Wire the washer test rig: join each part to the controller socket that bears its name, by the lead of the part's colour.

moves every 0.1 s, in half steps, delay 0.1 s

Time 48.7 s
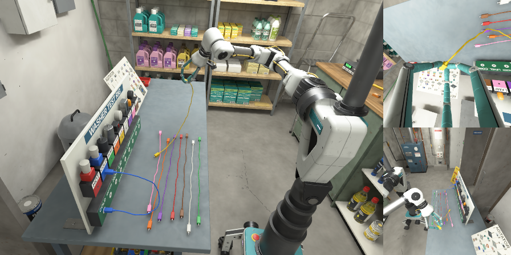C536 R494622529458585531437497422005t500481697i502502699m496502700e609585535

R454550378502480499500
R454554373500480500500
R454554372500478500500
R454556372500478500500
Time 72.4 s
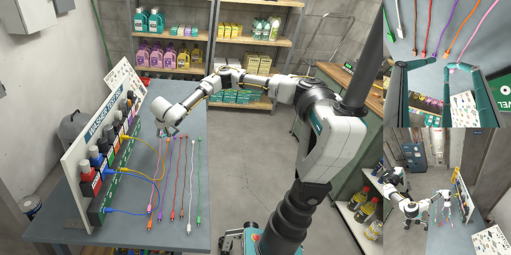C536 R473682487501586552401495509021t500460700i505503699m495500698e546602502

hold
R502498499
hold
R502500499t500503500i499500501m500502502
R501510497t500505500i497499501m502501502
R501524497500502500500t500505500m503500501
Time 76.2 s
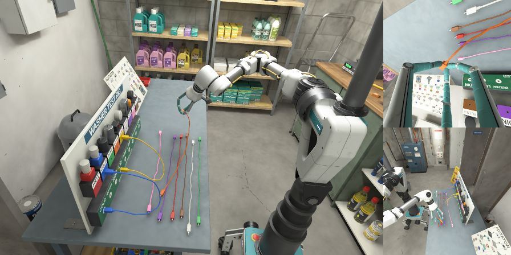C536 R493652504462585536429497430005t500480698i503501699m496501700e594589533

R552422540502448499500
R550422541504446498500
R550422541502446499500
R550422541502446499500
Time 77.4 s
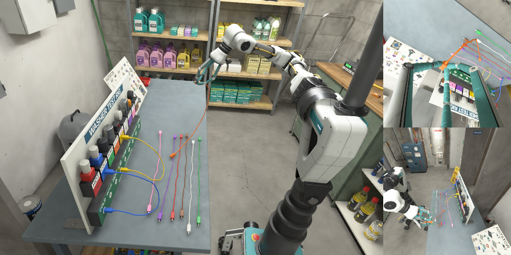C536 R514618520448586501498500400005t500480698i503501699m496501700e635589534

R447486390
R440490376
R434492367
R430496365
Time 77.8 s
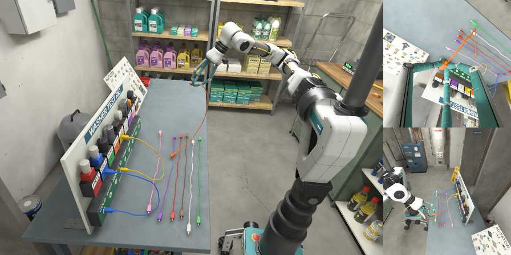C536 R506615505449586500500500400005t500480698i503501699m496501700e623586536

R430502363
R430506363
R430510363
R429516366
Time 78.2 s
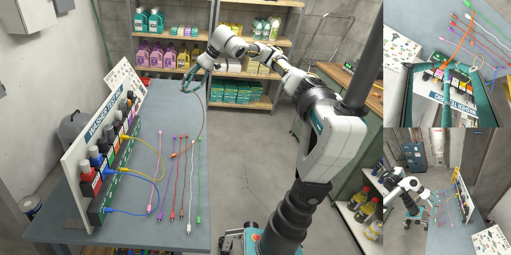C536 R495615484449586500500500400005t500480698i503501699m496501700e602582534

R427520366
R428528368
R428534368
R429540370e396450438
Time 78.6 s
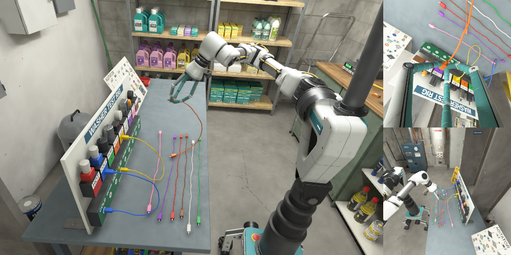C536 R483619463449586500500500400005t500480698i503501699m496501700e580580527

R430548374e403450433
R430552378499500503500t500529489i460478474m541478474e405466427
R434562381t500533486i456475469m545475469e404502426
R433572385t500526490i463479476m539479476e403524419
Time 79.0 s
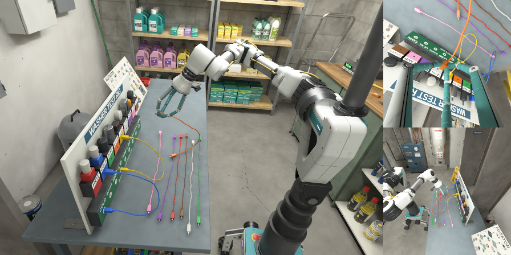C536 R471626443449586500500500400005t500480697i503501699m496501700e561574516

R438578385e409534419
R442586390e415544416
R446592393e424548416
R451598395e429554414
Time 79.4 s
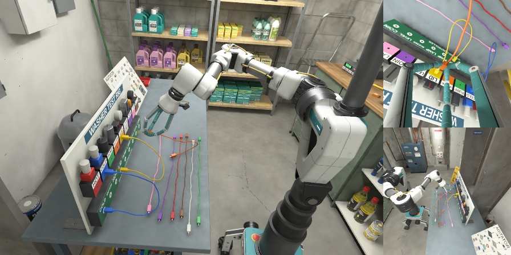C536 R461638425449586500500500400005t500481697i503502699m496501700e546578502

R458600396e435556413
R464604395
R470602393
R475598388
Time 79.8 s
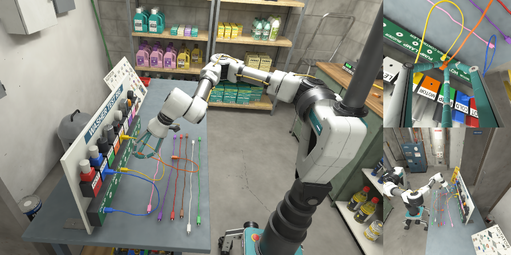C536 R453655409449586500500500400005t500481697i503502699m496501700e535586488

R476590383
R476576383e462550390
R472560387e467538392
R467540410
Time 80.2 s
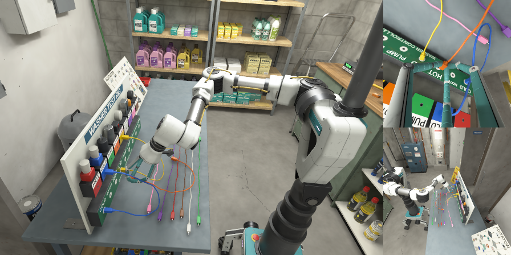C536 R448670391449586500500500400005t500481697i503502699m496501700e527596472

R463526435
R472512463t500530488i458476472m543476471
Rt500529489i459477473m542477473
Rt500526490i463478476m539479476
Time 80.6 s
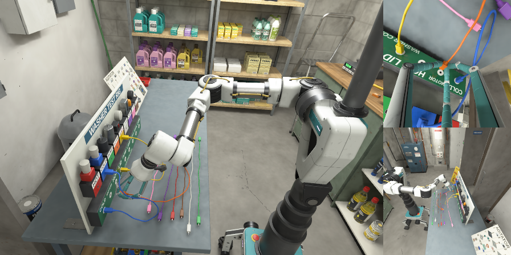C536 R443675379449586500500500400005t500481697i503502699m496501700e524599459

hold
hold
R494498496501496502500
R489498494501492502500
R484498494501492502500
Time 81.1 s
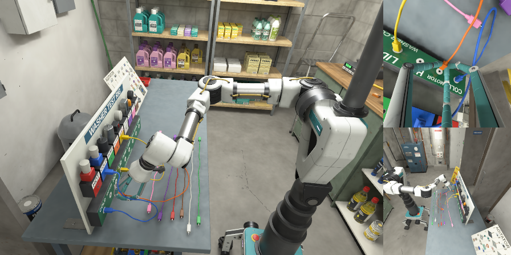C536 R442676378448586499501499400005t500481697i503501699m496501700e524600458

R483498497
R483498497
R486498498
R490498498
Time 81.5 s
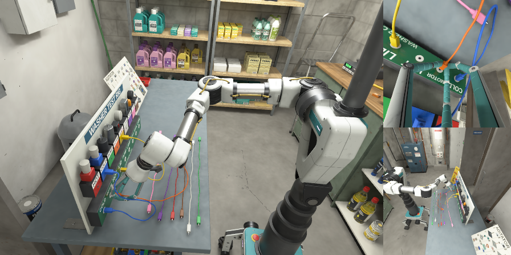C536 R439676378448585497504499400005t500481697i503501699m496501700e524600457

Rt500528489i460477474m541478474
Rt500532487i456475469m545475469
Rt500536485i452472465m549473465
Rt500537483i450471462m551472462
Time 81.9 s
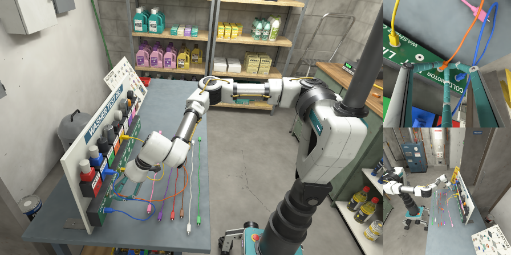C536 R438676377448585497504499400004t500481697i503502699m496501700e524600457

Rt500537484
R493498499
R480500500m551471462
R467500500
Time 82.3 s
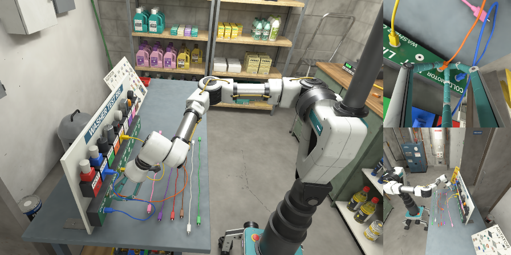C536 R438676377448585497504499400004t500482696i502502699m496502700e524600457

R465500501
R471498500
R482498499
R491498500
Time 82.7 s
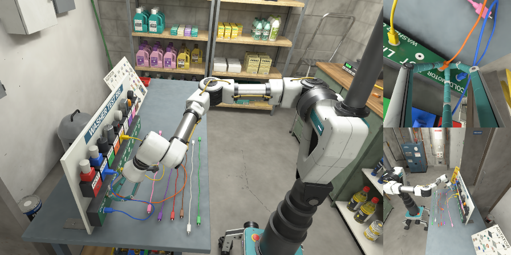C536 R437676377448586497504499400004t500483696i503503699m497502699e523600455

R494498501
hold
hold
hold
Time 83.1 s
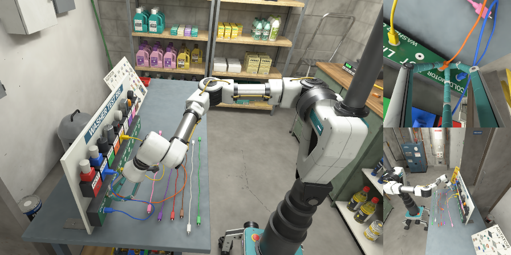C536 R437676377448585497504499400004t500483696i503502700m497502699e523600455

R476498500
R463500502
R461500502
R466500503
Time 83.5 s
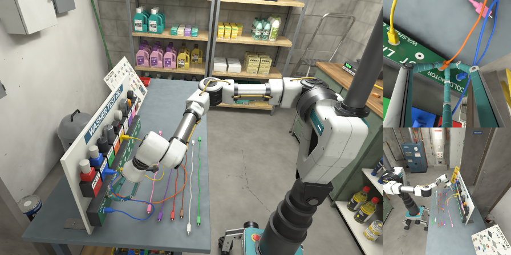C536 R436675377448585498504499400004t500482696i504502700m499502699e523600455

R491502500i446471460
R505502497m542471465
R507502497
R507502497
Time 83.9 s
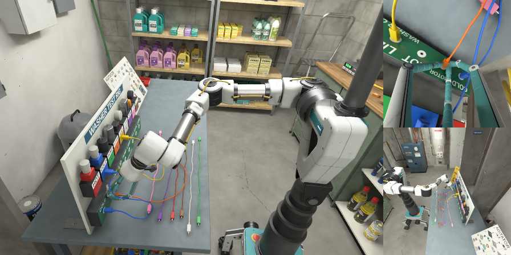C536 R434675378447585498504500400007t500483696i508500701m504503698e523601454

hold
hold
hold
Rt500483501i495501497m495503504
Rm493504505
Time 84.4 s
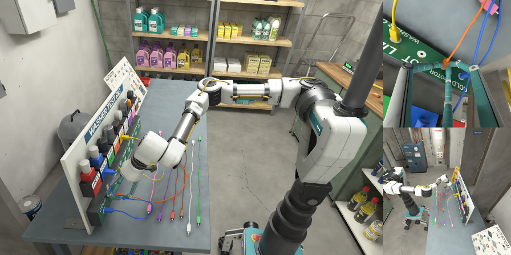C536 R434675378447585498504500400007t500483696i508500701m503503698e523600455

Rt500482501m492506505
Rt500488500m497505502
R500496500502500499500t500499500m501501499
R501496497t500504500m505498495
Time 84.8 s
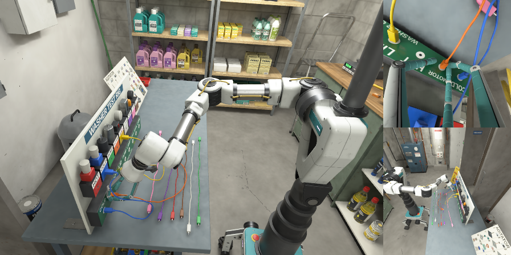C536 R435676378447585497504499400023t500461696i505502699m497508703e523601455

Rt500506500i498500498m505496495
Ri498500499m507493494
Rm509490494
R502498499m506493497
Rm503497500
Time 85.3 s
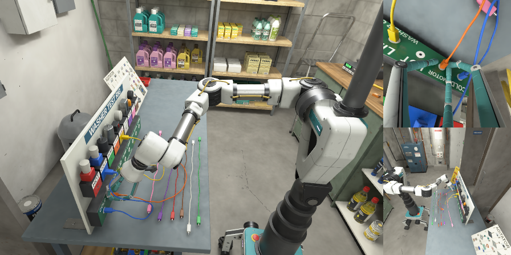C536 R435676377447585498504500400017t500467696i507501699m499505699e523601455

Rm503498501
Rm505498501
Rm507496500
Rt500499501m504497498
Rt500496502m501497497
Rt500498503i500502501m503494498
R505498496t500502502m503494498e500494496
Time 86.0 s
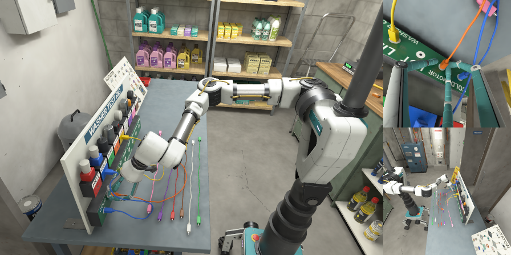C536 R435676378448585498504500400019t500465698i507502699m498505701e523600455

R507496492i500502500
R510496493501500502500t500505500
R512496497t500505500
R509496500t500505500
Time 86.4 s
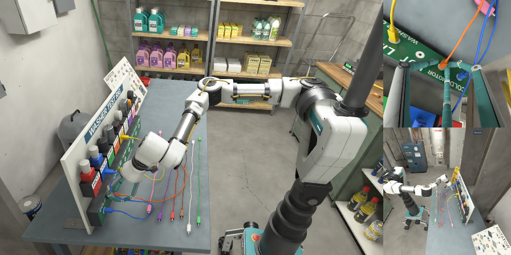C536 R436676377447585498504500400016t500468700i509503700m498501701e523600455

Rt500505500
R504496503t500505500
R502498504t500505500m503498499
R502498504t500501500
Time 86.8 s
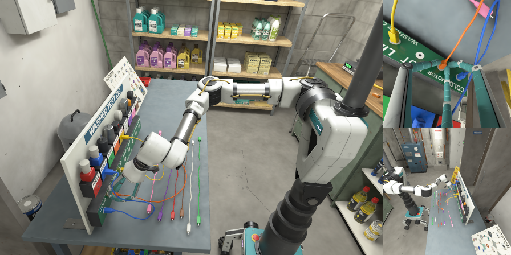C536 R437675377447585498504500400012t500475700i509504700m498501701e524600456

R502498504t500514496i481490492m520487490
Rt500530489i462479479m538477475
Rt500542481i449472464m552469459
hold
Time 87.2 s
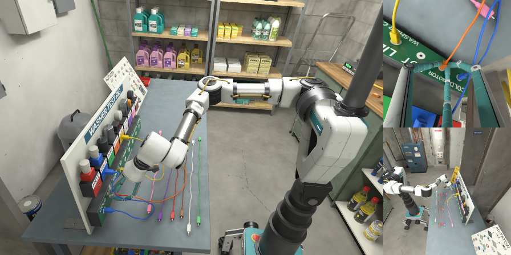C536 R437675378447585498504501400007t500479699i507502699m499502701e524600456

hold
hold
R490498498
R479500499
R478500499
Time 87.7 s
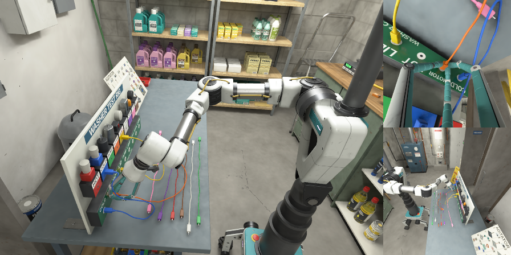C536 R436676378447585498504501400005t500482697i506502699m500502700e524600456

hold
R491498500
R498498501
R500498500
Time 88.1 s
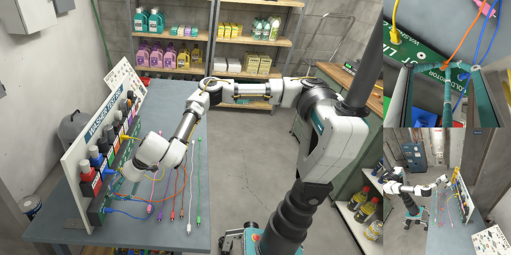C536 R436676378447585498504500400005t500482697i507502699m501502700e524600455

hold
hold
hold
Rt500507497i479489491m525483483
Rt500483500i497499499m497499497
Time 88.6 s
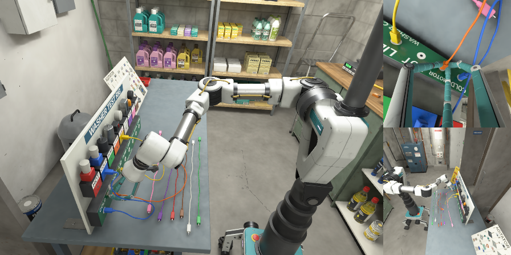C536 R436676378447585498504500400005t500482697i506502699m500502700e524600456

hold
Rt500482501
Rt500489501
Rt500495502i496499499
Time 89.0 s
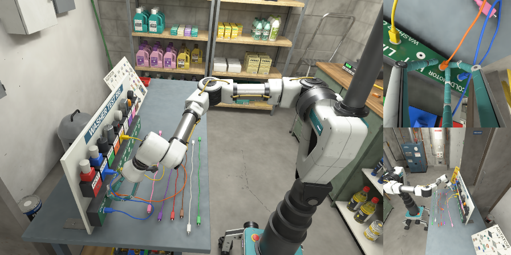C536 R436676378447585498504500400019t500464697i507503699m497504698e524600456

Rt500501502m501495499
Rt500503501m501493498
Rm501491498
Rm502489497
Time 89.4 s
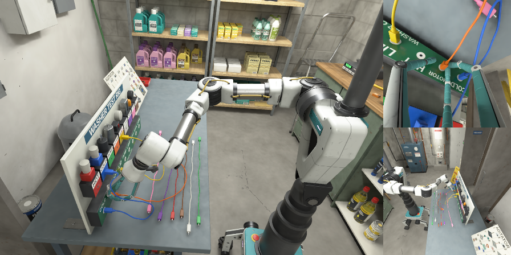C536 R436676378447585498504500400022t500461699i507503699m497504698e524600456

Rm502488497
Rm503487496
hold
Rm504487495
R502494504m505488495
R510480502
R523468502500502500500m505489495
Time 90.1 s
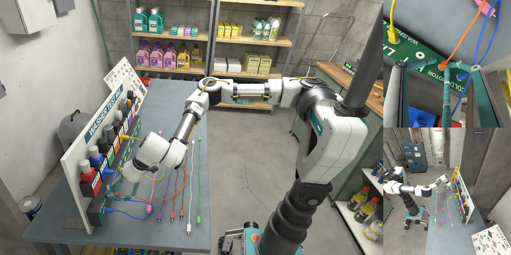C536 R436676377447585497505500400020t500461699i506502699m497501698e524600456

R545464516500506500500m506489495
R566474538500512500500m507492495e509484553
R578480568500520500500i497498498m499506502e517488574
R579482593497528499500t500499500i499499499m496509504e524488590
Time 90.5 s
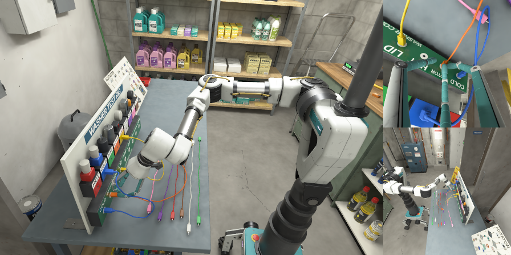C536 R441672380447585499502500400022t500461699i503502698m502491693e524598460

R576470612497534499500m495509504
R578458616497536499500
R585450611497536499500m498506502
R592446603499536498500
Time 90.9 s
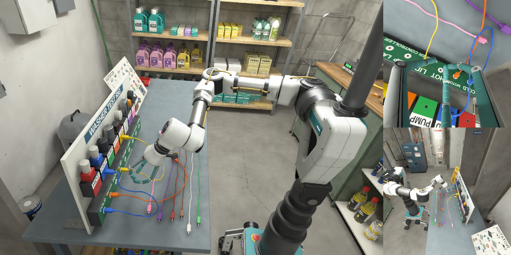C536 R452669394447585505488498401020t500461699i504505698m499496696e529596476

R601452599499538498500e542476580
R605462597499538498500e544480576
R607482598499538498500e549492577
R604504600497538499500e552508575
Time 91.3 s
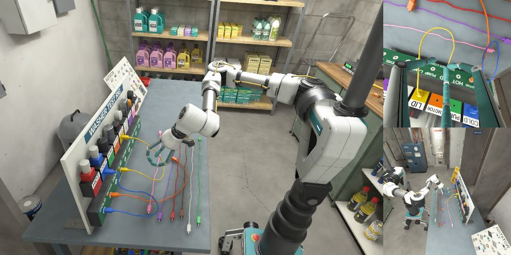C536 R469660414449585515466497406020t500460699i505504698m496500698e535592489

R591532601498538501500e555524571
R574558602500536500500
R550580598499536498500
R527594591499534498500
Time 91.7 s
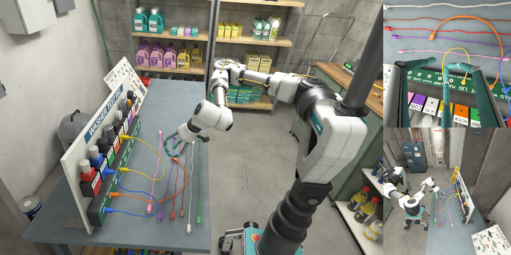C536 R484664431453585524448495415020t500460699i505503698m496500698e544595501

R509592575499528498500
R497580559500518500500
R495554537500510500500
hold
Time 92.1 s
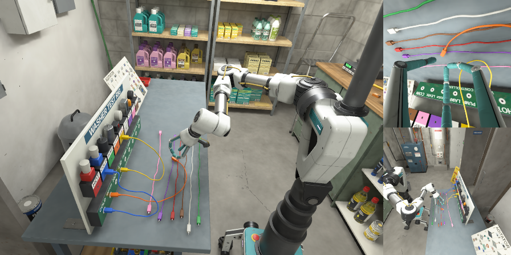C536 R487678445458586530435495424020t500461699i505503698m496500698e550603507

hold
hold
hold
R501498497
